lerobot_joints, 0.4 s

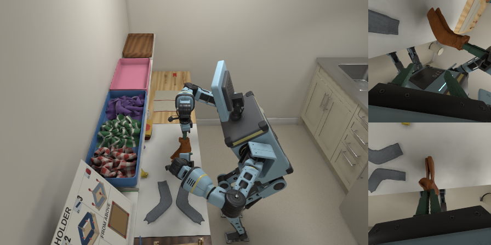R joints 141 13 -81 96 110 -100 80, 437 0 253, -1 1 -100, 12 -99 -1, 6. L joints 135 64 -92 107 149 -81 32, 415 200 243, -36 -72 -60, -2 -64 77, 76. Torso joints 316. Base. Camera 518 1239 1348, -5 -78 -62, -100 5 2
{"right_j1.pos": 140.7, "right_j2.pos": 13.1, "right_j3.pos": -80.9, "right_j4.pos": 96.3, "right_j5.pos": 109.7, "right_j6.pos": -100.4, "right_j7.pos": 79.6, "right_grip.pos": 5, "left_j1.pos": 135.2, "left_j2.pos": 63.6, "left_j3.pos": -91.8, "left_j4.pos": 106.9, "left_j5.pos": 148.9, "left_j6.pos": -81.1, "left_j7.pos": 31.7, "left_grip.pos": 69, "t1.pos": 316.2, "forward.pos": 0.0, "left.pos": 0.0, "turn_left.pos": 0.0}

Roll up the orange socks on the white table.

{"right_j1.pos": 142.7, "right_j2.pos": 13.1, "right_j3.pos": -80.8, "right_j4.pos": 94.5, "right_j5.pos": 111.4, "right_j6.pos": -101.2, "right_j7.pos": 68.3, "right_grip.pos": 5, "left_j1.pos": 133.7, "left_j2.pos": 63.0, "left_j3.pos": -92.5, "left_j4.pos": 106.1, "left_j5.pos": 154.0, "left_j6.pos": -77.9, "left_j7.pos": 39.2, "left_grip.pos": 67, "t1.pos": 316.6, "forward.pos": -0.1, "left.pos": 0.1, "turn_left.pos": 0.0}
